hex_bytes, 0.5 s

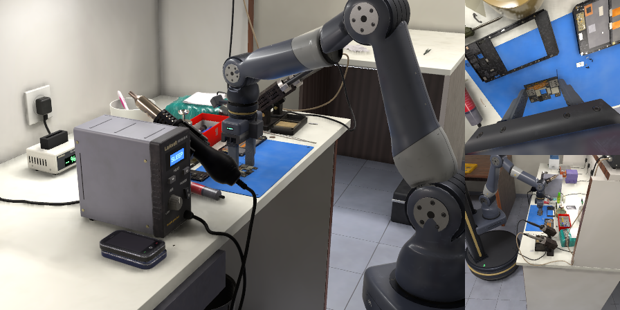R 24 540 1358, 0 100 0, 49 0 87, 65. Camera 1314, 0 35 94, 100 0 0

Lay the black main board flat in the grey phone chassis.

8488556FC80F7ED93B6FD
